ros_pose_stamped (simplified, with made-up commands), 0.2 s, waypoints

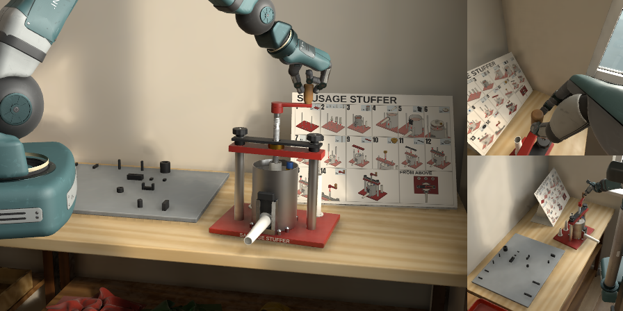R 640 286 1181, 15 57 -81, 97 -25 0, 8, tips 16 30 124, 16 61 125, 7 44 66. Base. Camera 202 -1048 1391, 20 95 -25, 98 -20 1
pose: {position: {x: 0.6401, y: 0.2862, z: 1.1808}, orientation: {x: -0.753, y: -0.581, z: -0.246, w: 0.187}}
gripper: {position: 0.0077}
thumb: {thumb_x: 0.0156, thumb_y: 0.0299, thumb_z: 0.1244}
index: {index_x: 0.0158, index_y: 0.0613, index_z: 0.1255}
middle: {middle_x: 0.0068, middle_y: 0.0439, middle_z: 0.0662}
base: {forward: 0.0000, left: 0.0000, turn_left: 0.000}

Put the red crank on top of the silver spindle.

pose: {position: {x: 0.6380, y: 0.2837, z: 1.1802}, orientation: {x: -0.758, y: -0.559, z: -0.270, w: 0.198}}
gripper: {position: 0.0000}
thumb: {thumb_x: 0.0157, thumb_y: 0.0332, thumb_z: 0.1234}
index: {index_x: 0.0164, index_y: 0.0573, index_z: 0.1243}
middle: {middle_x: 0.0068, middle_y: 0.0440, middle_z: 0.0667}
base: {forward: -0.0002, left: 0.0000, turn_left: 0.000}
